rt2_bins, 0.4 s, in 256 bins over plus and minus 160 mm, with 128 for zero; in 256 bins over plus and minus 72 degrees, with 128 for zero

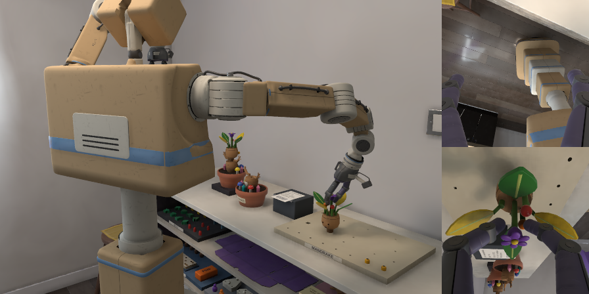R 476 -428 133, 13 38 -92, -93 35 2, 22, tips 0 -21 146, 0 18 147. L 403 244 505, 0 0 -100, 0 -100 0, 126, tips 0 75 146, 0 -74 147. Base. Camera -736 -706 565, 84 50 -20, 51 -86 -1

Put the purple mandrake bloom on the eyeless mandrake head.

0 128 128 132 128 128 128 105 128 116 128 128 140 128 128 128 128 128 128 128 0 128 128 128 128 128 128 128 128 128
